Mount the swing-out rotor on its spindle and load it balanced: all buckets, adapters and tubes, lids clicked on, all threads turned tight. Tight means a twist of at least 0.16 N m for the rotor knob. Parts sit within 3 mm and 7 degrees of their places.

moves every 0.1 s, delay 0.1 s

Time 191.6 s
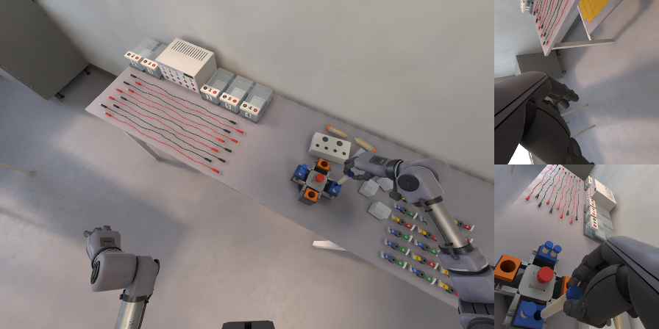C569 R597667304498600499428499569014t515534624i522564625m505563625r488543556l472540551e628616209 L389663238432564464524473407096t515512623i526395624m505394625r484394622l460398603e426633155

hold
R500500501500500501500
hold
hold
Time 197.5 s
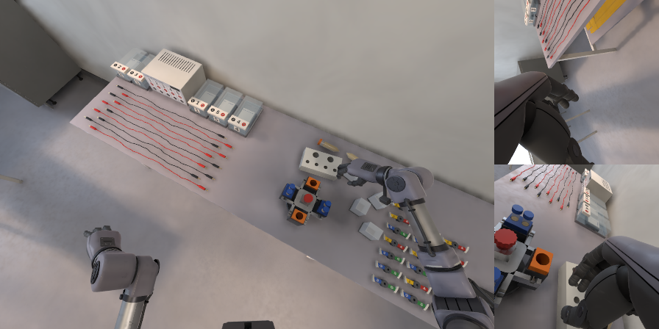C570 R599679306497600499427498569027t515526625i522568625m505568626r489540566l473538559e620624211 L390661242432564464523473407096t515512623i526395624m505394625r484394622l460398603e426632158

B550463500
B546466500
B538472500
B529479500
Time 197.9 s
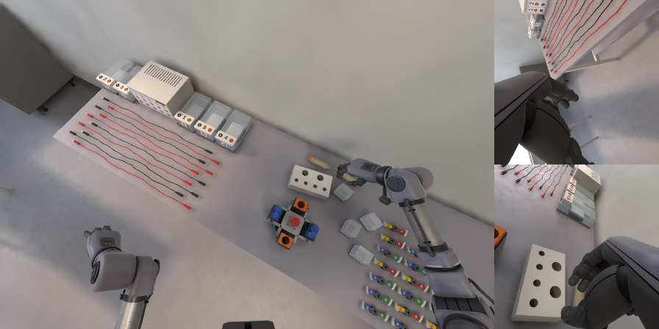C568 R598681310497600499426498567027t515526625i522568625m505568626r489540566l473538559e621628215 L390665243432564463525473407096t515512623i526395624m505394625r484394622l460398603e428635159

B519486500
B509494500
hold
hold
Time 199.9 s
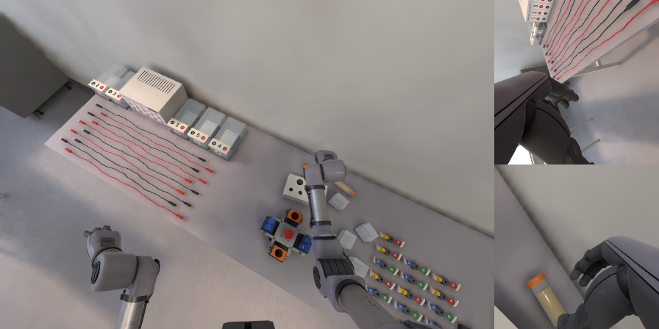C569 R581702328515599493523504597048t515515625i523579625m505578626r489540566l473538559e560648226 L389661242431563465523473407096t515512623i526395624m505394625r484394622l460398603e425632157

R483521520501522494500
R489513513501514496500
R495507505501507498500
hold
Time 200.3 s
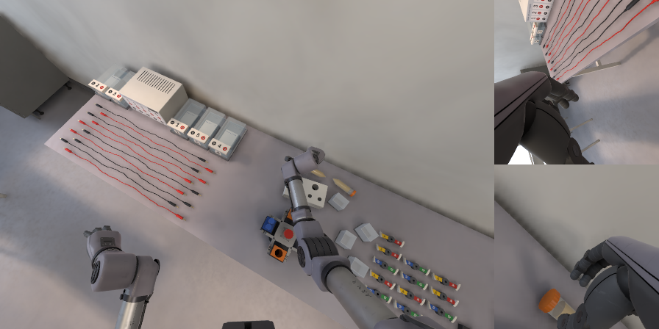C569 R575710335520597488550500587048t515515625i523579625m505578626r489540566l473538559e550644240 L389661242431564465523473407096t515512623i526395624m505394625r484394622l460398603e425632157

hold
hold
R500500501
hold
R500503500
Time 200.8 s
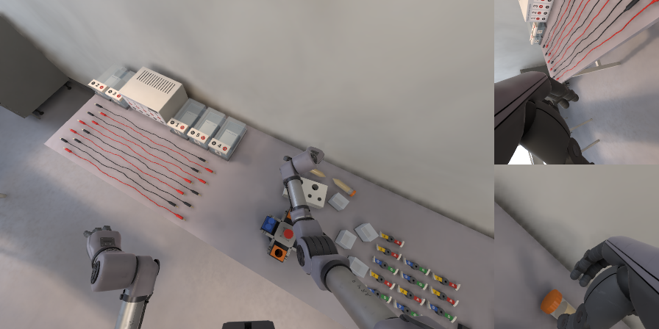C569 R575710335520597489551500586048t515515625i523579625m505578626r489540566l473538559e549643241 L389661242432564464523473407096t515512623i526395624m505394625r484394622l460398603e425632157

R500508499
R500515499
R500522500
R500523500
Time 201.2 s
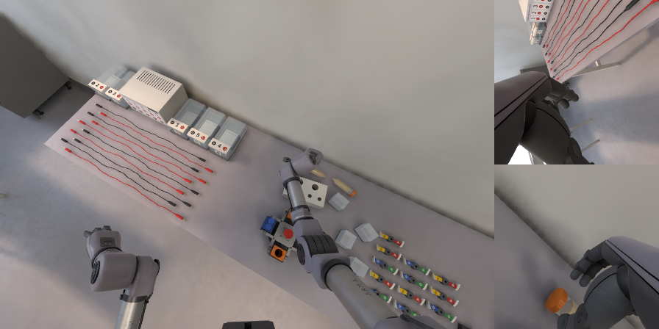C569 R575714335520597489551500586048t515515625i523579625m505578626r489540566l473538559e549643242 L389661242432564465523473407096t515512623i526395624m505394625r484394622l460398603e425632157

R500519499
R500511500500499501500t500505500i500497500m500496500
R500506500t500506500i500495500m500494500
R501502500500500500500t500506500
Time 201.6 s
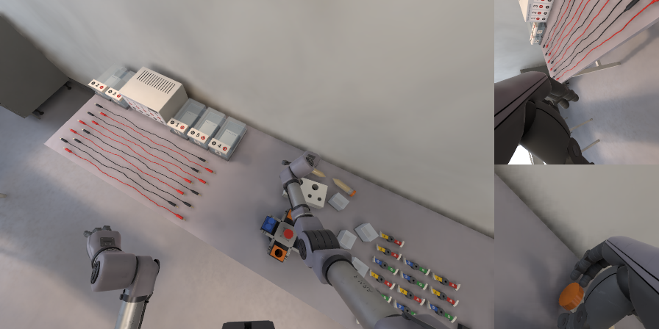C569 R575721335519597488550500587043t515518625i523577625m505576626r489540566l473538559e550642245 L389661242432564465523473407096t515512623i526395624m505394625r484394622l460398603e425632157

Rt500505500i500495500m500494500
Rt500505500i500495500m500494500
Rt500505500i500495500m500494500
Rt500505500i500495500m500494500
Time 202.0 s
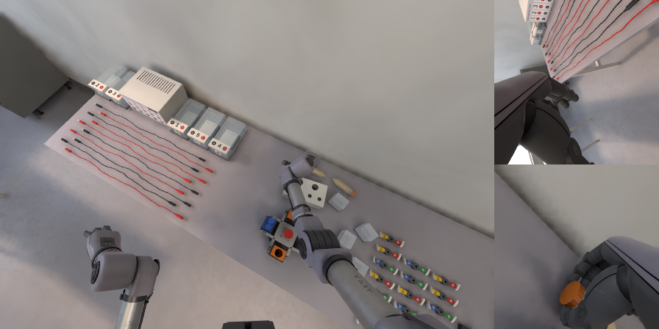C569 R575721335520597489550500586031t515524625i523571625m505568626r489540566l473538559e551642245 L389661242432564465523473407096t515512623i526395624m505394625r484394622l460398603e425632157

Rt500504499i500498500m500498499
Rt501512497i500496499m500496498r500501498l500500499
Rt502519495i499493498m500493497r500500497l500500497
R500495500t502519494i499491497m500491496r500500497
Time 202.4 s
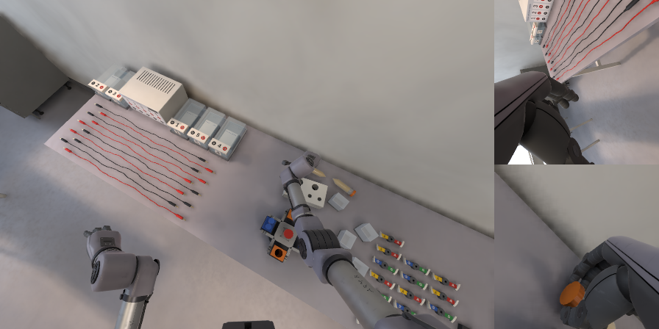C569 R575721335520597489550500587028t515525624i523570626m505567626r489540565l473538558e551642245 L389661242432564465523473407096t515512623i526395624m505394625r484394622l460398603e425632157

R500488500t502519494i499489497m500489496r500500497l500500498
R501475497500500502500t502519495r500500497l500500498
R502460491500499506500i499490498r500500497l500500498
R505453481501497513500r500500497l500500498
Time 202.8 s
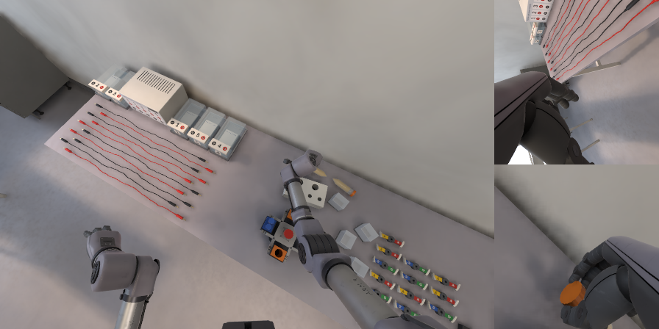C569 R575716335519598489550501586027t515526624i522569625m505567625r489540561l473538556e550643242 L389661242432564464523473407096t515512623i526395624m505394625r484394622l460398603e425632157

R507457470502495520500
R508462462504492526500r500501497l500501498
R503462457507487529500
R496460454510483532500
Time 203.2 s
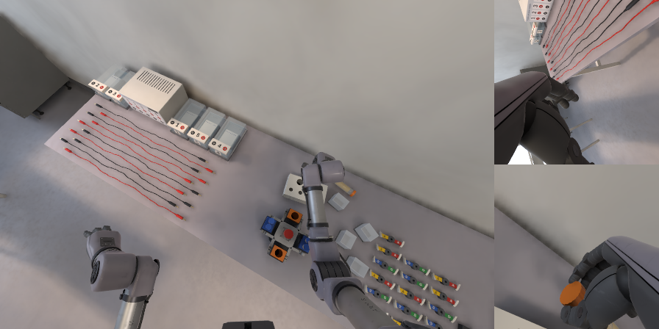C569 R576697322489599494541510591027t515526624i522569625m505566625r488541557l473538553e558649225 L389661242432564464523473407096t515512623i526395624m505394625r484394622l460398603e425632157

R488462453512480532500r500501499l500501499
R483465455513480532500
R479468455512483532500
R478472455511485532500
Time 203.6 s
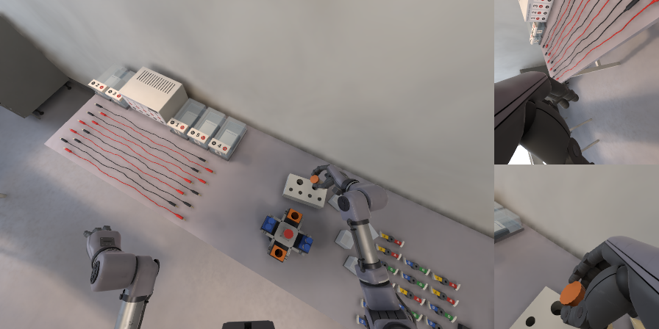C569 R569681303448586503510503599027t515526624i522569625m505566625r488542556l472540552e588644199 L389661242432564464523473407096t515512623i526395624m505394625r484394622l460398603e425632157

R480478461508489529500
R484483468505494525500
R486486471503496523500
R486488470502497523500
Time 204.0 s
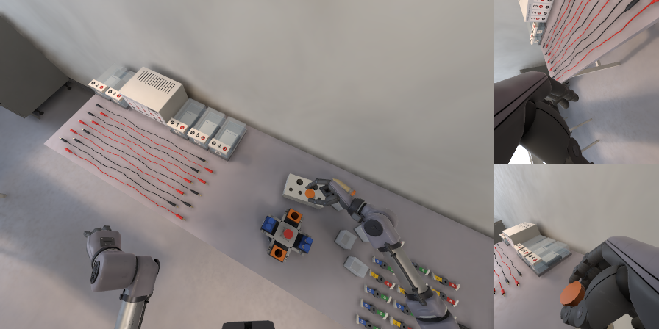C569 R559671288420560502497493600027t515526624i522569625m505566625r488542556l472540552e612626185 L389661242432564464523473407096t515512623i526395624m505394625r484394622l460398603e425632157

R486489469499499524500
R485491469497500525500
R489500477497500519500
R495510489499501511500
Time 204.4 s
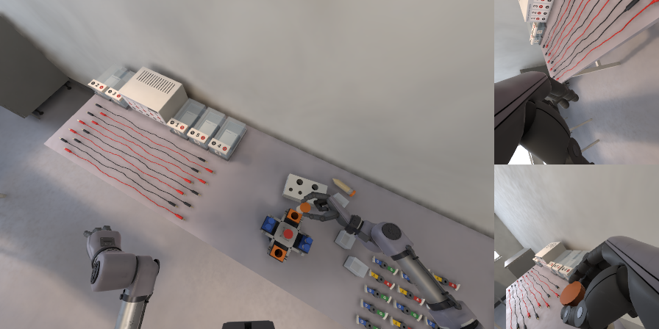C569 R552666275405531500497493600027t515525624i522569625m505566625r488542556l472540552e621616183 L389661242432564464523473407096t515512623i526395624m505394625r484394622l460398603e425632157

R499511497
R501506499499500501500
R502502500
hold
